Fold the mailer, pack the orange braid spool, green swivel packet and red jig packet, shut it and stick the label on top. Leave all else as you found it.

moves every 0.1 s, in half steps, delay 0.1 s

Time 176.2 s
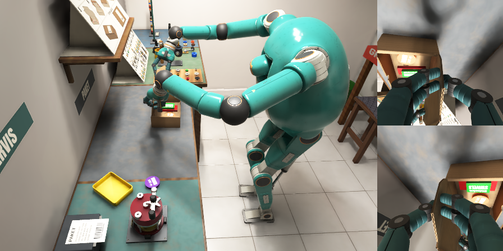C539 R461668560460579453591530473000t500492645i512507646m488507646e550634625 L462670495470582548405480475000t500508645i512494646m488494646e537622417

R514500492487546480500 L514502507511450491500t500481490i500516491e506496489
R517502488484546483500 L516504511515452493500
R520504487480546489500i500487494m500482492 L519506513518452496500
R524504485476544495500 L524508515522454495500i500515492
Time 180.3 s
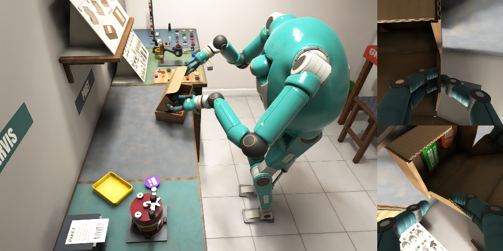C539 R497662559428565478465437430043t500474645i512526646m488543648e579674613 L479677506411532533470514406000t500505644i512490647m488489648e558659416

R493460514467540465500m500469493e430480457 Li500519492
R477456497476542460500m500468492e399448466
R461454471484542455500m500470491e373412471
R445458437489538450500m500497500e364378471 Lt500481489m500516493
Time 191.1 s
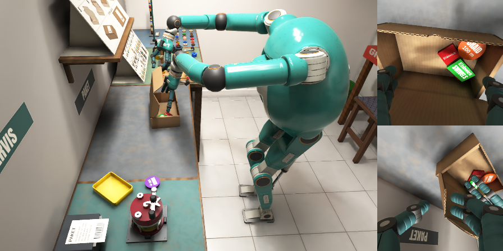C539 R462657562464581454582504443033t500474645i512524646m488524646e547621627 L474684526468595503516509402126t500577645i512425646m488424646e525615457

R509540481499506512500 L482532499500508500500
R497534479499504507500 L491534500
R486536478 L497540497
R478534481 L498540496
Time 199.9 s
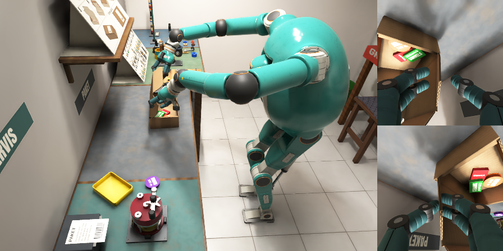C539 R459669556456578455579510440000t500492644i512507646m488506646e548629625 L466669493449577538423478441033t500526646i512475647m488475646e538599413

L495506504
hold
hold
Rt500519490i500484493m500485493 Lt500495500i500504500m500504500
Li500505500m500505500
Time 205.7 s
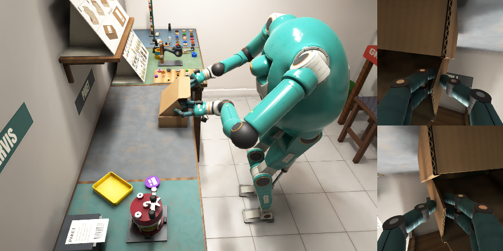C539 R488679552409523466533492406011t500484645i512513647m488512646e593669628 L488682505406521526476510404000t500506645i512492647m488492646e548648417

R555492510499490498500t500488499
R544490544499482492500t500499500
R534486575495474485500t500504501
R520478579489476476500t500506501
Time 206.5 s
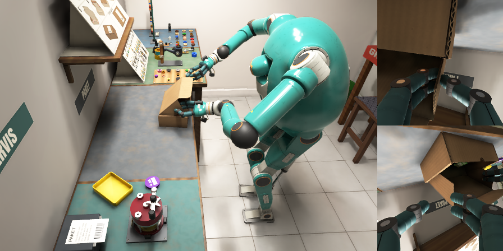C539 R503673569423536447544470415033t500474646i512524647m488524646e600636653 L489682505406521526475510404000t500506645i512493646m488492646e548648417

R490468513468534449500
R488468512468534449500
R484466509469536450500
R483464506469536450500
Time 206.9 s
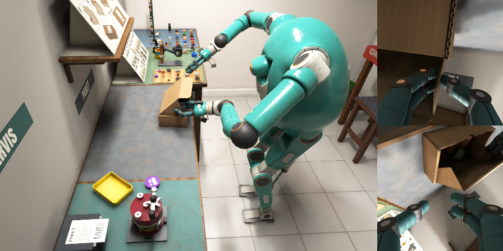C539 R502666573428552455505440421033t500474646i512524647m488524646e593624655 L489682505406521526475510404000t500506645i512493646m488492646e548648417

R481466502470532452500 Li500518490m500519490
R487478501480520470500
hold
hold
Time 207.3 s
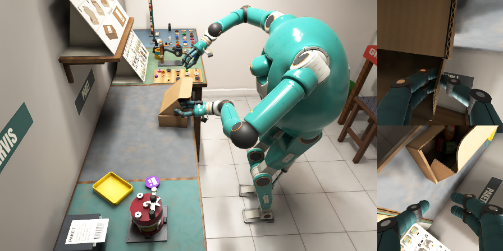C539 R499660573437565458469429437033t500474646i512524647m488524646e586619654 L488682505406521526475510404000t500506645i512493646m488492646e548648417

hold
R499486487500516485500e468502488
R497472475499532468500e432508471
R495466465499540463500e414512460
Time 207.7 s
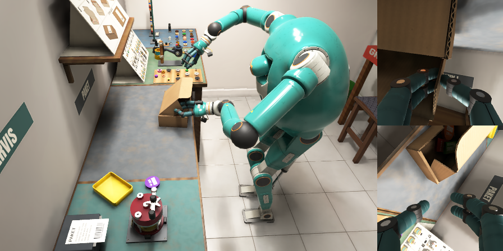C539 R499659573438568460462430439033t500474646i512524647m488524646e584619653 L489682505406521526475510404000t500507645i512493646m488492646e548648417

R495472460498540461500
R497478453498540461500
R495484450498540461500
R493488444499538463500 L500504500499500498500
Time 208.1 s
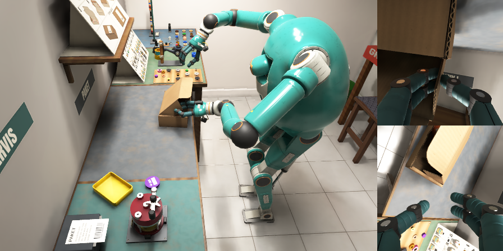C539 R499653564451584475429445456033t500474646i512524647m488524646e564621643 L489683505406521526475510404000t500507645i512493646m488492646e548647417

R493494440502536464500
R491498427505534467500
R488502415507530471500e421486393
R484506406507528473500e429468390
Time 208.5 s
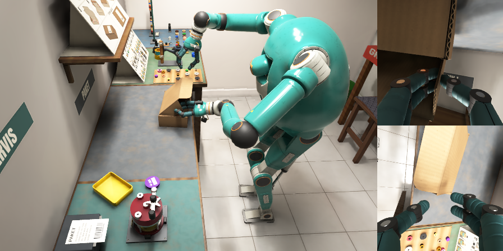C539 R498651551470595487408468478033t500474646i512524647m488524646e545621624 L489683505406522526475510404000t500507645i512493646m488492646e548647417

R483506404507528473500e441454388
R485506413506526475500e455456395
R485508423506522480500e471474406
R487516436504516485500e482496420
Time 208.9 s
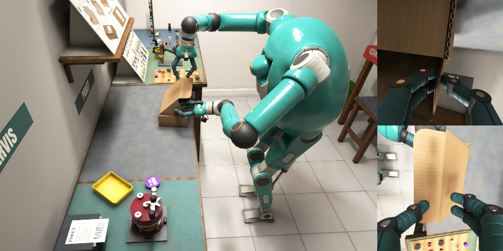C539 R495652531489599497401489496033t500474646i512524647m488524646e531613600 L489683505406521526475510404000t500507645i512493646m488492646e548647417

R490518443500510491500e489502437
R492524453499508492500
R492524462499508494500
R495516478
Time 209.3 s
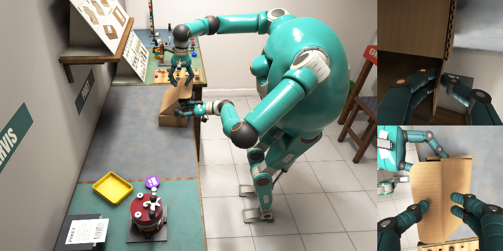C539 R493656519499600500400499505033t500474646i512524647m488524646e528613585 L489683505406522526475510404000t500507645i512493646m488492646e548648417

hold
R501500502500500500500
hold
R500502500
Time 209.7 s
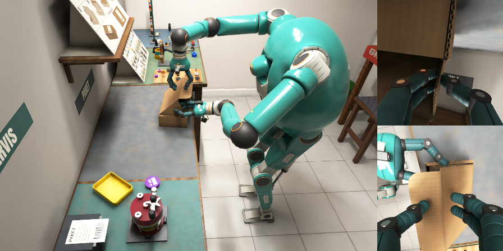C539 R493658516500600500400500508033t500474646i512524647m488524646e528614582 L489683505406522526475510404000t500507645i512493646m488492646e548648417

R502510499
R504516498
R504520500
R506520499500498500500
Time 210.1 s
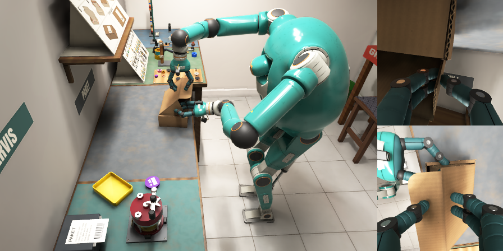C539 R493660516500600500400500508033t500474646i512524647m488524646e528615582 L489683505406522526475510404000t500507645i512493646m488492646e548648417

R506520499
R505518498
L497502499
R500504500
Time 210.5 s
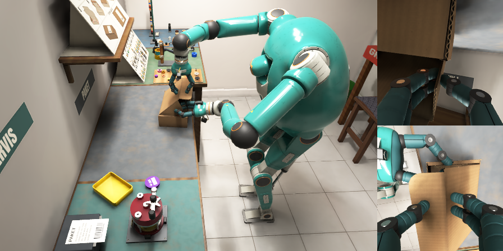C539 R494664516500600500400500507032t500475645i512524647m488524646e528617582 L489683505406522526475509404000t500507645i512493646m488492646e548648417

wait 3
Rt500499500 L500500500t500485493i500513494m500515493
L502500499500500500500t500495498i500505498m500505498
Lt500501500i500499500m500499500
Lt500502500i500498500m500498500
Lt500503500i500497500m500497500
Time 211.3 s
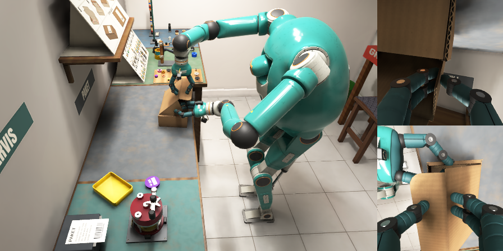C539 R494665516500600500400500507033t500474645i512524647m488524646e528617582 L489683505406522526475509404000t500508645i512492647m488491647e548648417

L505500502t500504499i500496499m500496499
L530500504500502500500t500513500i500489500m500488500
L558500507500506500500t500514500i500488500
L562498501500506500500
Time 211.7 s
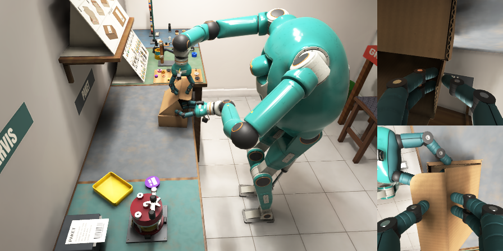C539 R494665516500600500400500507033t500474645i512524647m488524646e528617582 L491683505406522527475509404009t500513645i512487646m488486646e549648417

L548498490499508498500e514494476
L526494464501514488500e515452445
L510490439505520476500i500499500e522412413
L500488426507524466500i500499500e530382405
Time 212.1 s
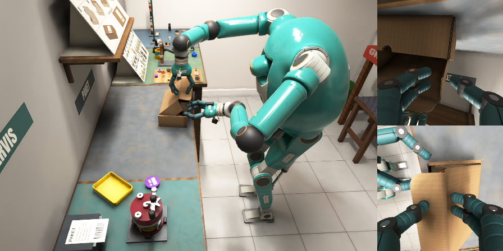C539 R494665516500600500400500507033t500474645i512524647m488524646e528617582 L502683502409525533468510406029t500524645i512478647m488477647e553646410

L491492427508522459500e532374420
L467490451510512454500e510386458
L444494477512504449500e479404496
L424498492510500449500e457414521
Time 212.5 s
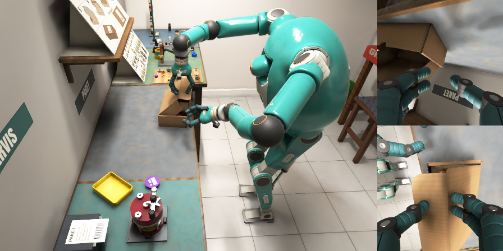C539 R494664515500600500400500507033t500474645i512524647m488524646e529617582 L499681488425547547460525412030t500524645i512477647m488477647e557621394

L416498494509498452500e445414540
L426492496509498461500
L449496499507498473500
Rt500501500 L463498501506498480500
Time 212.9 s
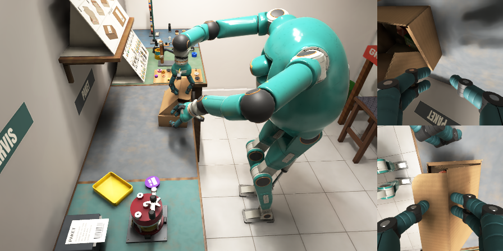C539 R494665516500600500400500507033t500474645i512524647m488524646e528617582 L483682487445567551472542414030t500524645i512477647m488477647e547603401

L467502499504498480500
L467504504504500480500
L462504504504498480500
R500502500 L446506502509498481500
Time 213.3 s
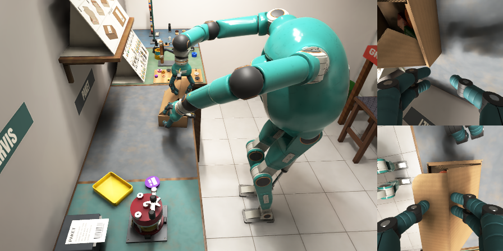C539 R494665516500600500400500507033t500475645i512524647m488524646e528617582 L476682487455572553479549415030t500524645i512477647m488477647e539591413

L434506503512500484500e452470622
L433512506514502483500e464522582
L442526513516502477500e468560556
L444534523517502475500e470588551
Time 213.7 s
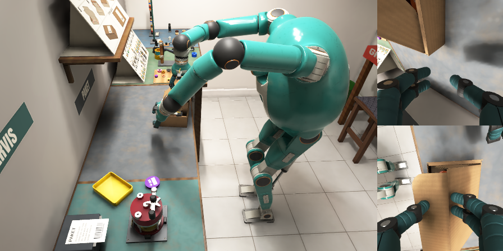C539 R494664516500600500400500507033t500475645i512524647m488524646e529617582 L463683489465573559486558420030t500524645i512477647m488477647e530584437

L455534537514502476500e477590547
L480536553502504484500e486568546
L502540558492506488500e491546543
L509528551490506492500e495528537
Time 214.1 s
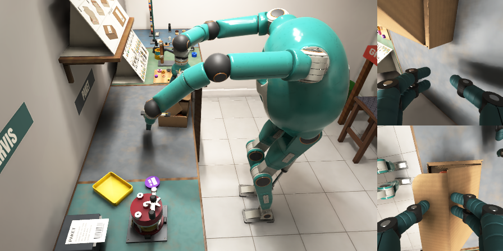C539 R494665515500600500400500507033t500475645i512524647m488524646e528618582 L456692497480573565495565424030t500524645i512477647m488477647e525601448

Rt500500501 L516526537492508493500e497522528
L518516525497508493500e498516516
L515514513499506492500
Rt500499500 L504502505
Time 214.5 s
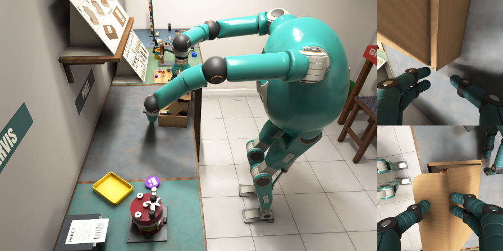C539 R494665516500600500400500507032t500475646i512524647m488524646e528618582 L459697506489578562494561421030t500524645i512477647m488477647e524607454

hold
hold
hold
L500500500
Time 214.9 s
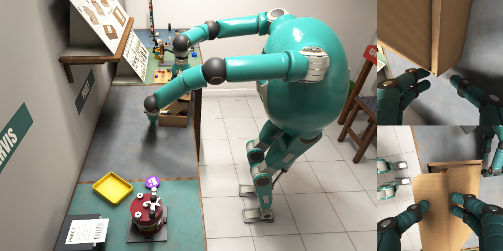C539 R494665516500600500400500507033t500474646i512524647m488524646e528617582 L460698507491578562494561421030t500524645i512477647m488477647e524607455

R500502500
R500514500500500504500t500500499 L502502499
R500526500501500513500
R504528498503500525500 L504504500e501502488
R508524499500500535500 L505504502e501502487
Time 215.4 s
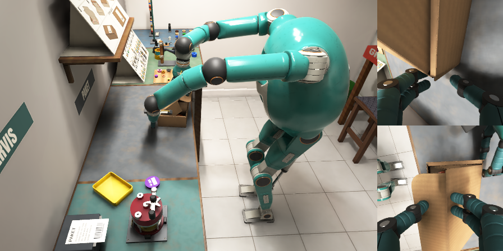C539 R494668515494600501400494507034t500473645i512524647m488524646e529619583 L460698506490578562494561421030t500524645i512477647m488477647e524607455

R508522499500500539500t500501500 Le500502489
R506520499503500540500t500504499i500497499m500498499 L504504500
R505520498504500542500t500506499i500496499m500496499
R504518498504500542500 L504502500
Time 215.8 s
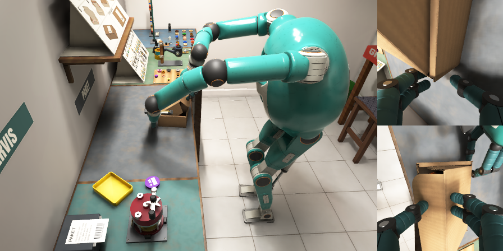C539 R495672515465594502406465507033t500473645i512523646m488524646e530622588 L461698506490578562495561421030t500524645i512477647m488477647e524608452

R504520500503500540500 Le502504490
R504520500503500540500i500497500
R504522498502498543500
R504522498503498540500t500502500i500499500m500499500e504520489 L505504502e500504491
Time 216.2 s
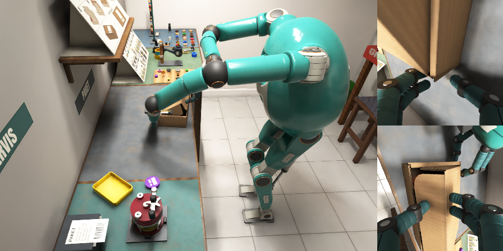C539 R496675515439579505421439505029t500475645i512521646m488522646e531625589 L461698506490578562495562421030t500524645i512477647m488477647e524608451

R502516499501500526500t500501500m500500501e502510490 Le501504488
Ri500501500m500501501
R496502500t500499500
R496502500501500502500m500501500
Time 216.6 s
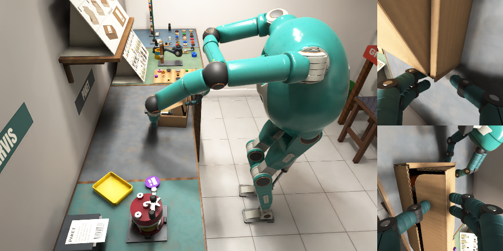C539 R496678515428569505431428505029t500476645i512521646m488522646e531628587 L461698506490578562495562421030t500524645i512477646m488477647e524609450

hold
Rt500499501m500501500
hold
R496506500500500511500
R496512502500500520500i500503501m500502501
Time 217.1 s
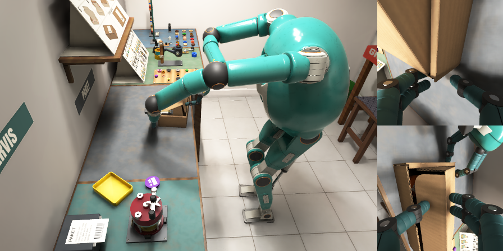C539 R496678515427569505431427505030t500475645i512522646m488523646e531628587 L461698506490578562495562421030t500524645i512477646m488477647e524609450

R501518502
R504522500501502502500m500502500
R506520499500502491500i500501500
R509516500499500483500t500498501
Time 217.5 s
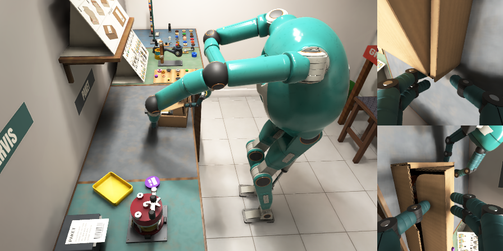C539 R497681515423563506437422505031t500476645i512524647m488524647e532631586 L461698506490578562495562421030t500524645i512477646m488477647e524609450

R507508501498500472500 Li500500501
R506504499497500464500e497486512 L504502500
R506504499497500464500m500499500
R506506499497500469500i500499500 L500502500
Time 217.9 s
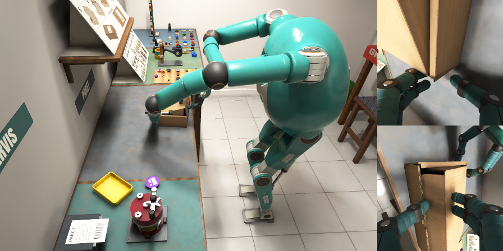C539 R499683515436577505424436506034t500474646i512525647m488525646e532630588 L461698507490578562495562421030t500524645i512477647m488477647e524609450

R506520499499500478500t500501500 L491500500
R506532499500500489500m500498500 L483498497
R504534500500500496500i500498500 L480494496i500500499e502520504
R503526501501500497500 L484488494e501514497
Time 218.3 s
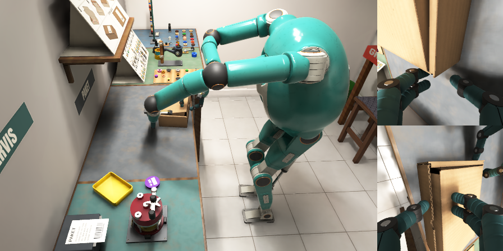C539 R501687515449586504414449506034t500474646i512525647m488525647e532631589 L460698506490578562494561421030t500524645i512477647m488477647e524610451

R503520501 L488478488e501498488
R503516501 L494468481e502484479
R502510499 L497454473500502500500e502466471
L501444469
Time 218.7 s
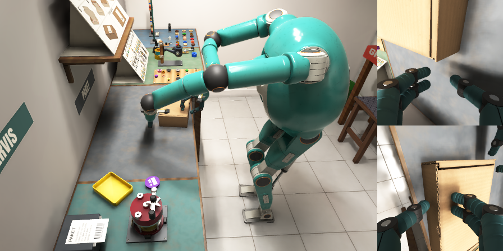C539 R501691515450587504414450506033t500475646i512525647m488524647e533633588 L457694504490578562494561421030t500524645i512477646m488477647e525610448

R500504500 L504464479
hold
Ri500497500
hold
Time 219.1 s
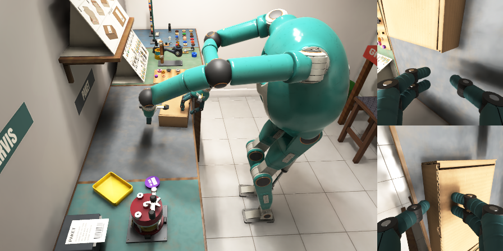C539 R501691515450586504414450506033t500475646i512525647m488525647e533633588 L457686499491578562494561421030t500524645i512477646m488477647e525603444

Ri500497499m500498500 L500500500
hold
R500490500499500498500t500506500i500494500m500494500 L499488492t500501500i500499500m500499500
R500464500i500495500m500495500 L495466478
R498442501500496500500i500496500m500495500 L495450465502498499500
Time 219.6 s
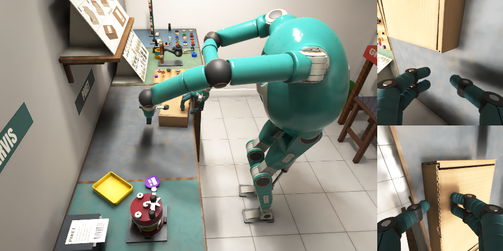C539 R501691515450587504414450506030t500476646i512523646m488523647e533633588 L457685499491578562494561421030t500524645i512477646m488477647e525603443

R500442504500486500500t500506500i500495500m500495500e493458519 L501450458504494498500
R499450518499474498500t500505500i500495500m500495500 L506458456506490495500
R494454546499458498500t500506500i500495500m500495500 L509460452511482491500
R494462575500446496500t500506500i500495500m500495500 L513466450513474485500
